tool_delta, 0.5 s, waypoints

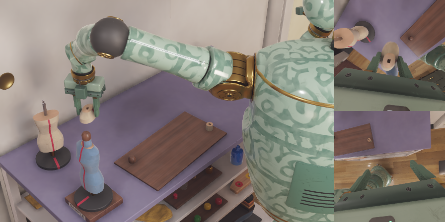R 419 850 1402, -30 92 24, 62 0 78, 110. L -238 941 1241, 1 100 0, 98 -1 -20, 45. Base. Camera 1173, 0 60 80, 100 0 0

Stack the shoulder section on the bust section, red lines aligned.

R500500500500500500500 L506401445500499569497 B500500500
